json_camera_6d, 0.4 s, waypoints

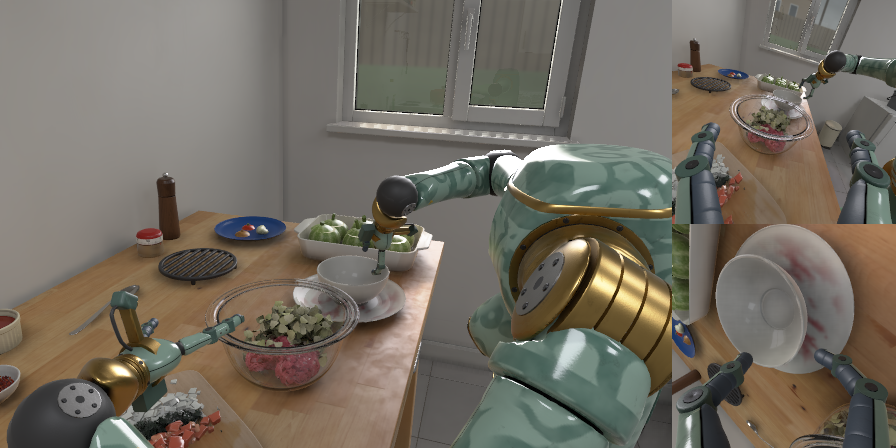R 64 66 938, -20 64 74, 28 76 -58, 42, tips 0 -27 96, 0 26 96. L -147 101 514, 25 -25 94, 95 -9 -28, 83, tips 0 50 96, 0 -49 97. Camera 500, 3 -94 -33
{"right": {"position": [0.064, 0.066, 0.938], "rotation": [0.939, -0.091, 0.333, 0.281, 0.762, -0.583], "gripper": 0.042, "thumb": [0.000, -0.027, 0.096], "index": [0.000, 0.026, 0.096]}, "left": {"position": [-0.147, 0.101, 0.514], "rotation": [-0.155, -0.965, -0.211, 0.954, -0.092, -0.284], "gripper": 0.083, "thumb": [0.000, 0.050, 0.096], "index": [0.000, -0.049, 0.097]}}

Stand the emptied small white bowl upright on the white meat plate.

{"right": {"position": [0.069, 0.035, 0.914], "rotation": [0.938, -0.094, 0.334, 0.290, 0.740, -0.607], "gripper": 0.050, "thumb": [0.000, -0.031, 0.096], "index": [0.000, 0.030, 0.096]}, "left": {"position": [-0.147, 0.101, 0.514], "rotation": [-0.155, -0.965, -0.211, 0.955, -0.092, -0.284], "gripper": 0.083, "thumb": [0.000, 0.050, 0.096], "index": [0.000, -0.049, 0.097]}}
